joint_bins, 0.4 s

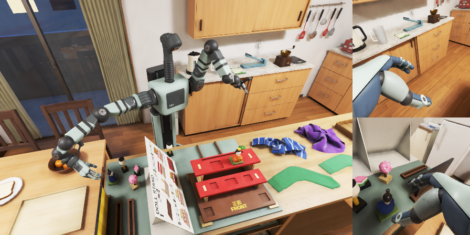R joints 140 74 3 33 59 -87 -111, 335 -617 142, -5 56 -82, 100 9 0, 64, tips 12 1 104, 20 77 105, 6 78 106, -9 34 55. L joints 168 7 -12 131 62 -21 115, 304 498 261, 35 53 -77, 83 -55 0, 66, tips 13 0 105, 20 -78 105, 5 -79 105, -9 -34 55. Torso joints 672. Base. Camera 1055 -530 942, -68 39 -62, 52 86 -3

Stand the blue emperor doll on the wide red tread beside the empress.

141 143 149 149 150 167 114 202 128 128 128 128 128 128 128 128 128 128 128 128 128 128 128 128 128 128 128 210 128 128 128 128 128 128 128 128 128 128 128 128 128 128 128 128
